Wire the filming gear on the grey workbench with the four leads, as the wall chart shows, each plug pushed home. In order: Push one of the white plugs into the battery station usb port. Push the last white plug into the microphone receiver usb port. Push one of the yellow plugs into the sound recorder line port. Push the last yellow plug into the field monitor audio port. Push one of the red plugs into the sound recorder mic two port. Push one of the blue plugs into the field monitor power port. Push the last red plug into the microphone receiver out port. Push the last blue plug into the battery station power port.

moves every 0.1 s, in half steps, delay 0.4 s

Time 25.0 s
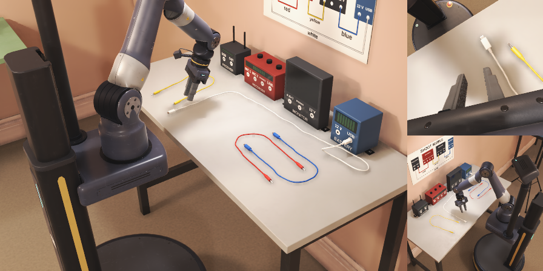C534 R472733653466593484458501591029e459615617

R500498498502500500500
hold
R498502498
R493516493
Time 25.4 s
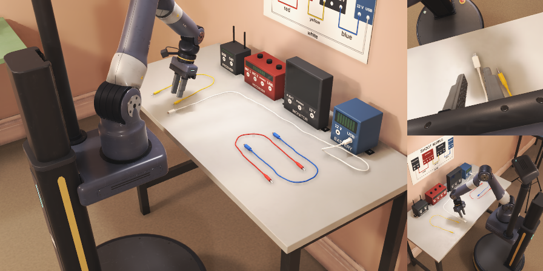C534 R465733657469593478443501582029e456616620

R488534489
R484548489
R480552488
R484546489
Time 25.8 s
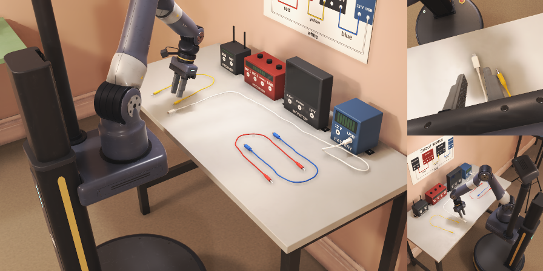C534 R464734657469593479443500582029e456616620

R489534492
R495520493
R499510496
hold
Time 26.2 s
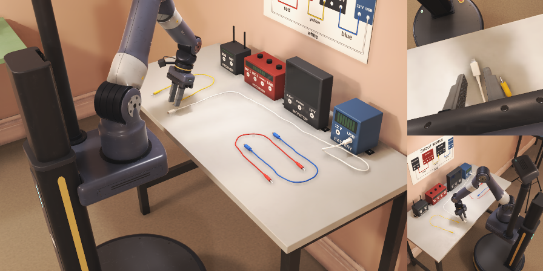C534 R461743655469593478443500582029e457619624

hold
R500498500500500500470
hold
R500500498
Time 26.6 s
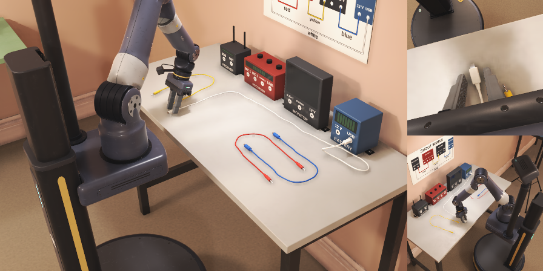C534 R460749654469593478443500582029e457622627

hold
hold
hold
hold
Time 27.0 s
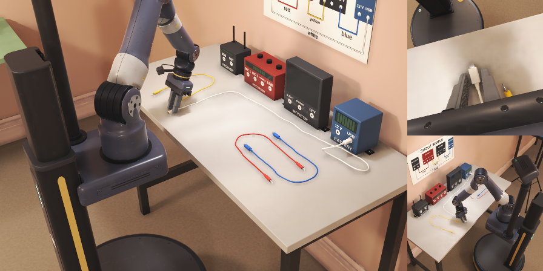C534 R460749654469593478443500582018e457622627

hold
R500478498502502498500
R502456502502506498500
R507442516500522500500
R512444533500538502500
R517464546500550502500
